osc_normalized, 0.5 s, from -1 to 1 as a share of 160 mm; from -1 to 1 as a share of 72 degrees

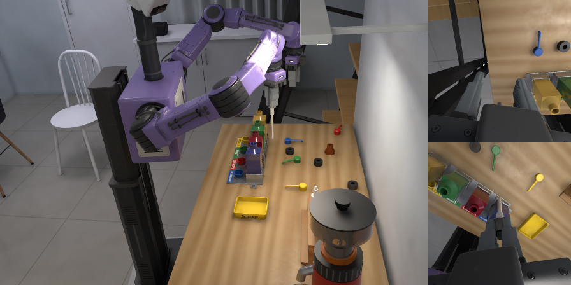R 453 -8 298, 0 0 -100, 62 -79 0, 12. L 570 320 233, 0 0 -100, -39 -92 0, 46. Base. Camera 370 -1279 905, -9 86 -51, 99 5 -10

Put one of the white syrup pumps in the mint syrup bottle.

[-0.233, 0.597, 0.088, 0.000, 0.000, 0.000, 0.83, 0.000, 0.000, 0.000, 0.000, 0.000, 0.000, 0.02, 0.000, 0.000, 0.000]
